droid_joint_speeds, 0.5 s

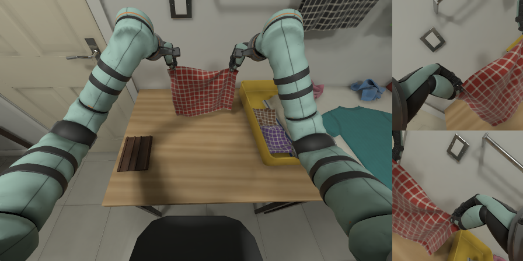R joints 62 26 -10 99 67 -114 69, 616 -129 275, 18 19 -96, 97 9 20, 0, tips 15 38 103, 18 47 105, 4 42 103. L joints 68 29 -24 97 66 -109 80, 616 78 277, 19 -19 -96, -98 6 -21, 0, tips 11 -41 101, 18 -47 105, 3 -46 104. Torso joints 234. Base. Head 0 46. Camera 144 0 550, 59 0 -81, 0 -100 0

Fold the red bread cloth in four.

[0.00, 0.00, 0.00, -0.01, 0.00, 0.00, 0.00, 1.00, 0.000, 0.000, 0.000, 0.000, 0.000, 0.000, 0.000, 0.000, 0.000, 0.00, 0.00, 0.00, 0.00, 0.00, 0.00, 0.00, 1.00, 0.000, 0.000, 0.000, 0.000, 0.000, 0.000, 0.000, 0.000, 0.000, 0.000, 0.000, 0.000, 0.000, 0.00, 0.00]
